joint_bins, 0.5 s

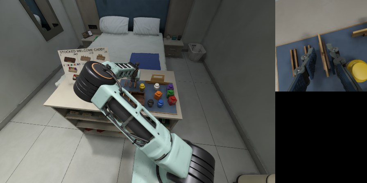R joints -66 62 -57 98 -97 -25 -32, 646 245 868, 57 2 -82, 2 -100 -1, 25. Torso joints 347. Base. Camera -4 144 1479, 64 8 -76, 12 -99 0

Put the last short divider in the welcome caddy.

134 138 143 125 150 143 111 44 128 128 128 128
